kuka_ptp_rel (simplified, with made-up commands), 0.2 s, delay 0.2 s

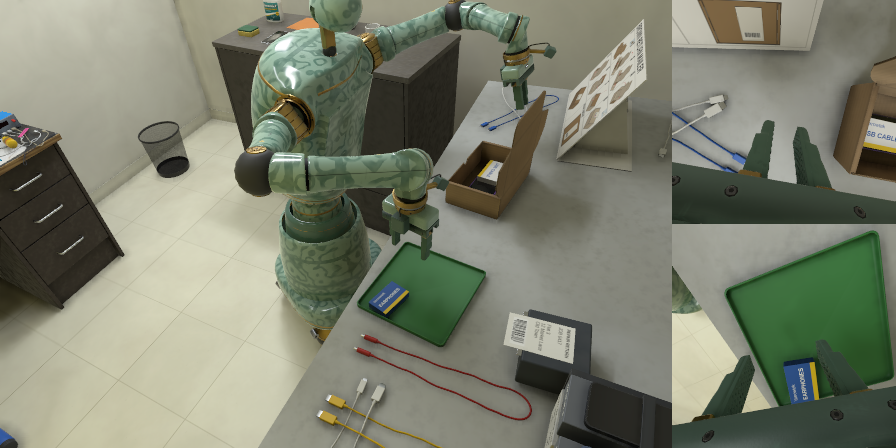R joints 140 63 -125 102 -107 101 -75, 514 -374 97, 0 1 -100, 97 -23 -1, 67. L joints 121 47 -95 94 123 -101 71, 610 248 144, 26 -4 -96, -15 -99 0, 22. Torso joints 192. Base. Camera 782 -1042 814, -42 62 -66, 87 48 -11

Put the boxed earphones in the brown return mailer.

R: PTP_REL {A1 -1.03, A2 2.91, A3 1.65, A4 -1.67, A5 -2.78, A6 2.04, A7 -4.52}
L: PTP_REL {A1 0.05, A2 -0.02, A3 0.01, A4 -0.02, A5 0.05, A6 -0.05, A7 0.02}
